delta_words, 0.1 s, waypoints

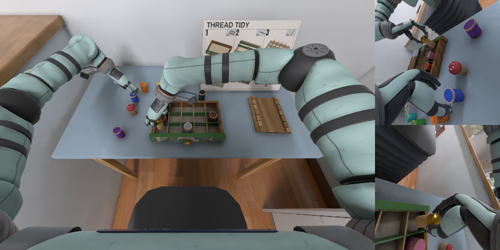R -109 426 276, -12 97 23, -70 8 -71, 24, tips 13 20 104, 18 57 106, 3 57 105. L -265 452 458, 5 97 25, -88 -7 47, 47, tips 13 -9 105, 18 -69 106, 3 -69 105. Base. Head 0 52. Camera 532, 0 86 51, 100 0 0

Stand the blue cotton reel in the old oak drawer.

R right 1 down 1 tipaway 0 close 15t501508498i500494499m500497499 L right 2 up 1 cw 1 open 1t500499500i500500500m500500500 B500500500 E501500
